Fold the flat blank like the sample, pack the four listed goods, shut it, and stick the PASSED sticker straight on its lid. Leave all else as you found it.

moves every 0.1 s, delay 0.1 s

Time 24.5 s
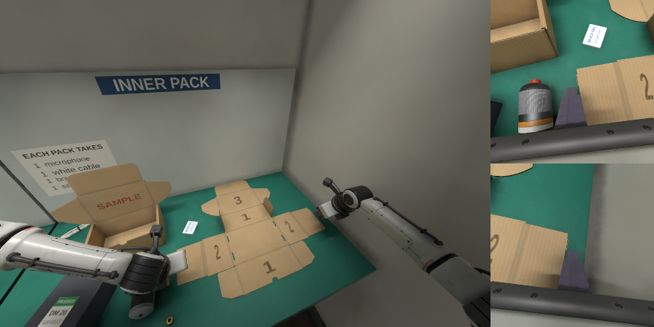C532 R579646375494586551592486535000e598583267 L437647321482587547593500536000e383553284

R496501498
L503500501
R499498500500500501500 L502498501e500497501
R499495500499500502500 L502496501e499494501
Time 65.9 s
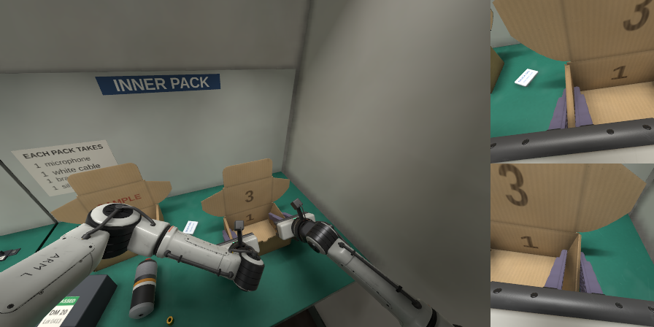C532 R528637366470556577593500536022e592601254 L480642348471557577593500536009e432573302

R506514503498500499479
hold
hold
hold
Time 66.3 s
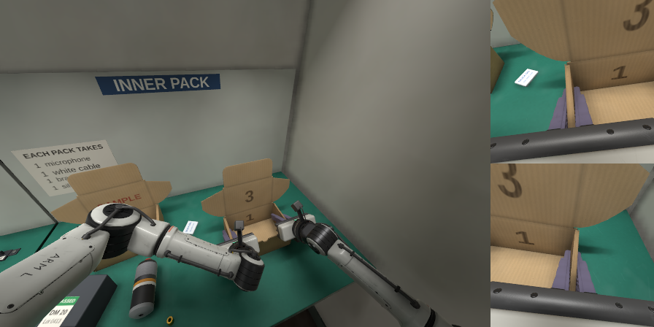C532 R529640367470556577593500536009e592601254 L480642348471557577593500536009e432573302

R501507501
hold
hold
hold
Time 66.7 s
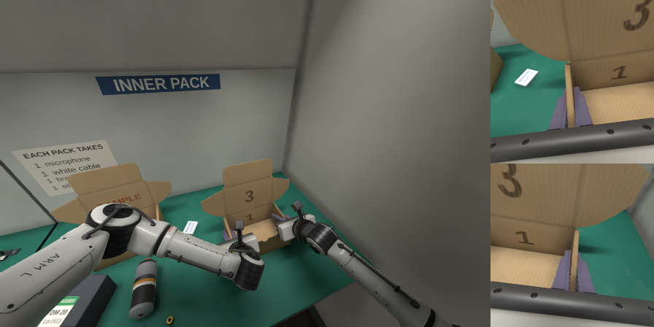C532 R529640367470556577593499536008e592601254 L480642348471557577593500536009e432573302

hold
L500502501500500500515
hold
hold
